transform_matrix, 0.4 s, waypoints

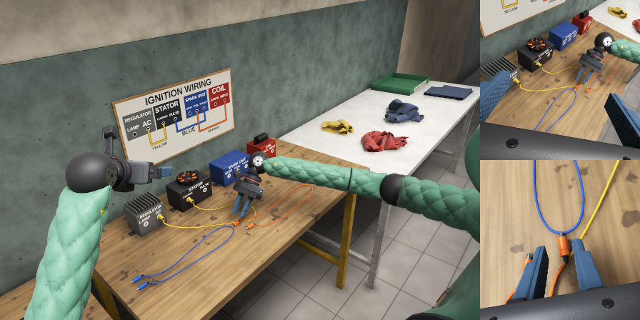R 886 -83 50, -16 64 -75, 97 24 0, 29. L 758 269 436, 60 -66 -46, -75 -66 -3, 110. Camera 35 482 830, 73 -50 -47, -59 -80 -6
right matrix: -0.183 0.971 -0.155 0.886 0.728 0.240 0.643 -0.083 0.661 0.005 -0.750 0.050; gripper: 0.029
left matrix: 0.277 -0.754 0.596 0.758 -0.366 -0.656 -0.660 0.269 0.889 -0.035 -0.457 0.436; gripper: 0.110

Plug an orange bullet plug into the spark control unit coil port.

right matrix: -0.182 0.971 -0.154 0.885 0.728 0.238 0.642 -0.073 0.661 0.004 -0.751 0.025; gripper: 0.021
left matrix: 0.276 -0.754 0.596 0.758 -0.366 -0.656 -0.660 0.269 0.889 -0.036 -0.457 0.436
